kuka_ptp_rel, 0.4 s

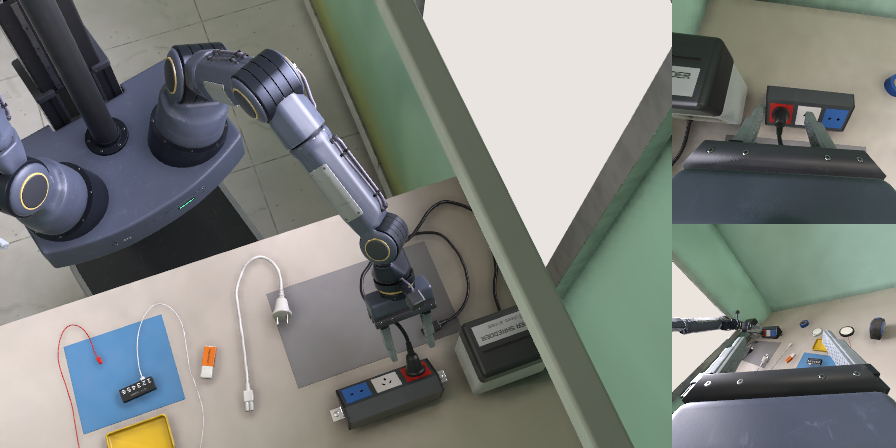R joints 58 -31 -22 137 62 88 78, 255 -306 326, 90 40 -15, 31 -86 -41, 110. L joints -14 48 -31 76 41 25 126, 705 226 123, 63 -16 -76, -25 -97 0, 60. Torso joints 473. Base. Camera 987 -111 1588, -34 23 -91, 58 82 -1

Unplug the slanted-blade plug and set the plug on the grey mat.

L: PTP_REL {A1 -2.13, A2 7.20, A3 -7.50, A4 -8.95, A5 -4.31, A6 11.10, A7 9.59}
L: GRIP(46.3)
